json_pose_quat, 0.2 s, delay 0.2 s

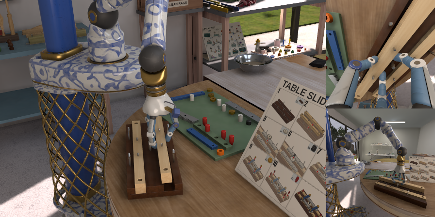R 435 -285 837, 5 4 -100, -85 -52 -6, 45, tips 0 -14 148, 30 24 147, -30 24 147. Base. Camera 937 -1207 1426, -43 80 -42, 89 45 -4
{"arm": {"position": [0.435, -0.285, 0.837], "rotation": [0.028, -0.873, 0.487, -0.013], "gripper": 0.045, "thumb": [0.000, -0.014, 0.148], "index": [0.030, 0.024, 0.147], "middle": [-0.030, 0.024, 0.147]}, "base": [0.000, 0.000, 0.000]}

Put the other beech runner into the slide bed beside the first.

{"arm": {"position": [0.438, -0.283, 0.834], "rotation": [0.016, -0.875, 0.483, -0.006], "gripper": 0.030, "thumb": [0.000, 0.000, 0.141], "index": [0.029, 0.016, 0.146], "middle": [-0.029, 0.016, 0.146]}}
